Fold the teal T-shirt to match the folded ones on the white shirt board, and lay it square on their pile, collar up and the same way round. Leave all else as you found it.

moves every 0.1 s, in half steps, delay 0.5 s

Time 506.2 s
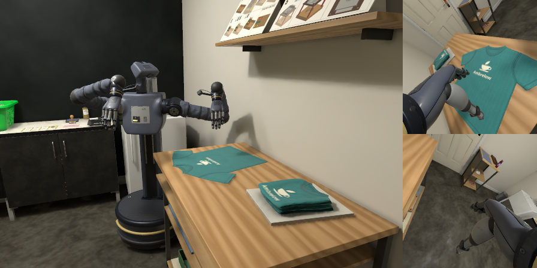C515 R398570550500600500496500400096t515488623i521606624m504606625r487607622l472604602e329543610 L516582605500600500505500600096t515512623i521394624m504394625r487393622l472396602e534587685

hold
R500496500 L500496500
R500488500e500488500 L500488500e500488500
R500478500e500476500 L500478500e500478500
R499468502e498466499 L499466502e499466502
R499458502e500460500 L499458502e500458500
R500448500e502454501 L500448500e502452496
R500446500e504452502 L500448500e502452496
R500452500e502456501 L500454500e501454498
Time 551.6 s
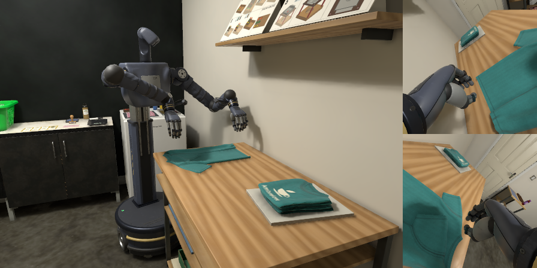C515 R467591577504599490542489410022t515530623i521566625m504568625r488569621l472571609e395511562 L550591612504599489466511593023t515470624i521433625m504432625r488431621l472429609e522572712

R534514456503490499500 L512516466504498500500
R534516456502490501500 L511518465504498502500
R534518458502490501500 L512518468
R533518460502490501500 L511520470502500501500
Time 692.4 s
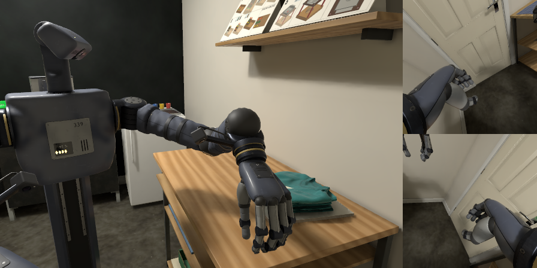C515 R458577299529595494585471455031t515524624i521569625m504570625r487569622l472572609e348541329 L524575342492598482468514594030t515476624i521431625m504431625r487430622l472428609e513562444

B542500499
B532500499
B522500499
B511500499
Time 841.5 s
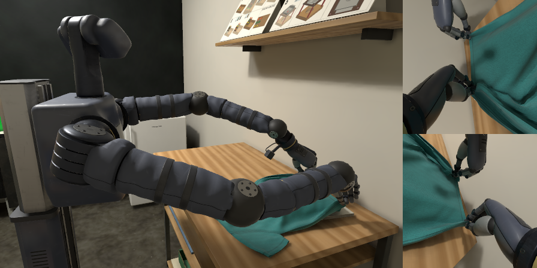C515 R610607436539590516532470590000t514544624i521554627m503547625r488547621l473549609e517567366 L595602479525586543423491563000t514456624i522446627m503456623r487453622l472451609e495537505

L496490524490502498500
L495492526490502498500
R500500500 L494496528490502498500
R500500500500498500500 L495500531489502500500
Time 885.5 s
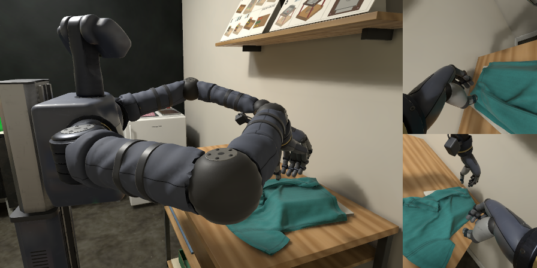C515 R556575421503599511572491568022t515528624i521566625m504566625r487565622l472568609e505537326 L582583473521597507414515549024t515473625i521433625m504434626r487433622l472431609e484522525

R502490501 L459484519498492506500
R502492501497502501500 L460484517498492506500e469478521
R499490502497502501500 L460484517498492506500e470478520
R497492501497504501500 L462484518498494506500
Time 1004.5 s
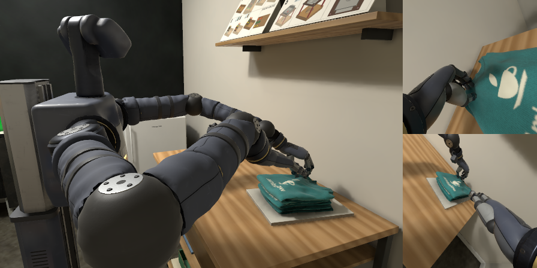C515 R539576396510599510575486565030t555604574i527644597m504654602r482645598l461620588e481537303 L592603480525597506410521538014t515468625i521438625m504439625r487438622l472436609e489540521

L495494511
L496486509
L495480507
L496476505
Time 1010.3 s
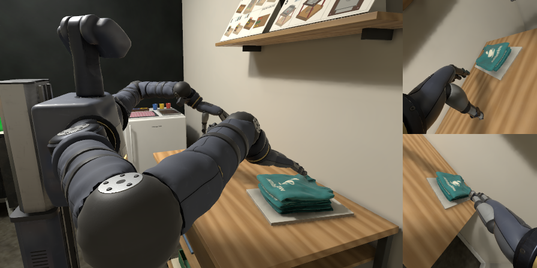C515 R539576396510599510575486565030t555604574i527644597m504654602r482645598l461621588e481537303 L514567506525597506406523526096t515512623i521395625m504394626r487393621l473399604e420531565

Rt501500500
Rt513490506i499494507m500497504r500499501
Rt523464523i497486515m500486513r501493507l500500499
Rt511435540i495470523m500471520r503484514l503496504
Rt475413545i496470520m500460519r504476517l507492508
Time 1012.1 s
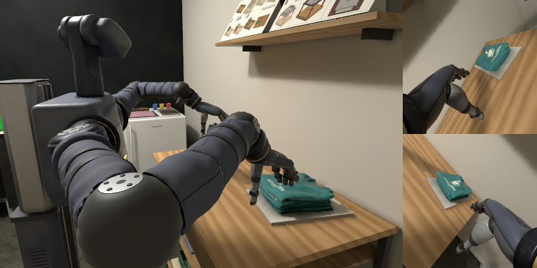C515 R539576396510599510575486565096t515488623i521606624m504606625r488607621l472604602e481537303 L514567506525597506406523525096t515512623i521395625m504394626r487393621l472398603e420531565

hold
hold
hold
hold
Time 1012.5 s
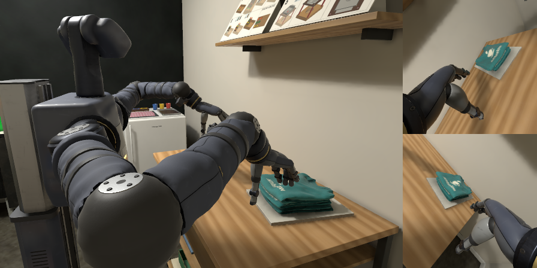C515 R539576396510599510575486565096t515488623i521606624m504606625r488607621l472604602e481537303 L514567506525597506406523525096t515512623i521395625m504394626r487393621l472398603e420531565

hold
hold
hold
hold
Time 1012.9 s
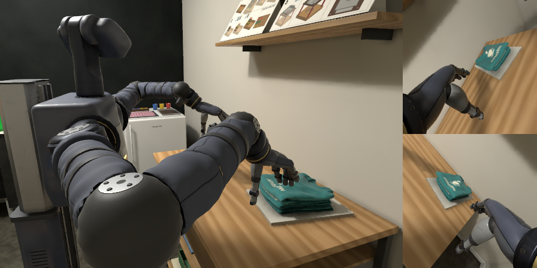C515 R539576396510599510575486565096t515488623i521606624m504606625r488607621l472604602e481537303 L514567506525597506406523525096t515512623i521395625m504394626r487393621l472398603e420531565

done
